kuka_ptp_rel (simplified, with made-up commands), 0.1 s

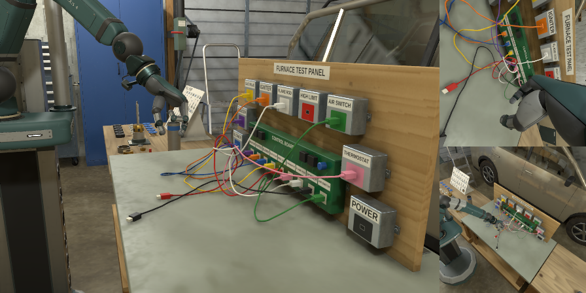R joints -52 23 106 11 -50, 435 457 202, 50 -11 -86, 0 99 -13, 18, tips 15 24 124, 15 70 125, 7 44 74. Torso joints 658. Base. Camera 1359 281 395, -92 30 -24, 31 95 0

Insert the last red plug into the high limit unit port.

PTP_REL {A1 -0.11, A2 0.37, A3 -0.59, A4 1.09, A5 -1.05}
